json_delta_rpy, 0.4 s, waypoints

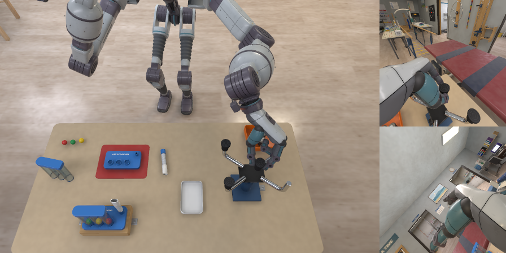R 738 -129 596, 75 64 17, 59 -76 27, 119, tips 21 -14 152, 30 130 154, 6 130 155. L 1053 486 268, 50 -10 -86, -20 -98 0, 9, tips 22 -36 153, 24 -75 155, 9 -55 79. Base. Camera 1459 323 1019, -56 -8 -82, -13 99 -1

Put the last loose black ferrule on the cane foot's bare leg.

{"right": {"position": {"x": 0.3, "y": 0.0, "z": 0.0}}, "left": {"position": {"x": 21.5, "y": 91.1, "z": -4.8}, "rotation": {"roll": 0.1, "pitch": -0.5, "yaw": 2.0}, "grip": 0.00, "thumb": {"thumb_x": 0.8, "thumb_y": -7.8, "thumb_z": -1.8}, "index": {"index_x": 0.7, "index_y": 7.3, "index_z": -2.5}}, "base": {"forward": 0.1, "left": 0.1, "turn_left": 0.0}}
